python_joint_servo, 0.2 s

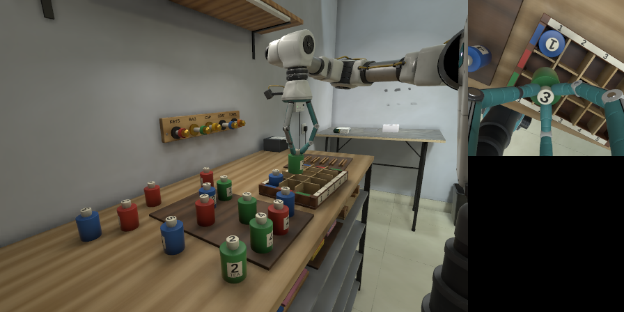R joints 98 33 -81 112 -85 99 -10, 421 -35 148, 0 0 -100, 0 -100 0, 16, tips 0 -15 198, 12 7 199, -13 8 199. Torso joints 278. Base. Camera 104 604 303, 65 -72 -23, -75 -66 -5
arm.servo_j([1.708, 0.571, -1.415, 1.956, -1.476, 1.726, -0.173])
arm.gripper.move(0.016)
arm.move_thumb(0.000, -0.015, 0.198)
arm.move_index(0.012, 0.007, 0.199)
arm.move_middle(-0.013, 0.008, 0.199)
torso.move(0.278)
base.move(0.000, 0.000, 0.000)

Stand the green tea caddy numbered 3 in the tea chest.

arm.servo_j([1.709, 0.747, -1.386, 2.111, -1.423, 1.761, -0.188])
arm.gripper.move(0.001)
arm.move_thumb(0.000, -0.003, 0.194)
arm.move_index(-0.004, -0.003, 0.193)
arm.move_middle(0.005, -0.002, 0.191)
